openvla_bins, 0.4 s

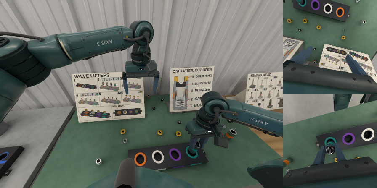R 233 214 397, 2 89 46, -99 7 -9, 30. L -2 -17 410, 0 79 62, -99 7 -10, 110. Base. Head -7 38. Camera 512, 0 -79 -62

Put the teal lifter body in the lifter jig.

129 139 133 128 127 127 0 128 128 128 128 128 128 255 128 128 128 128 128
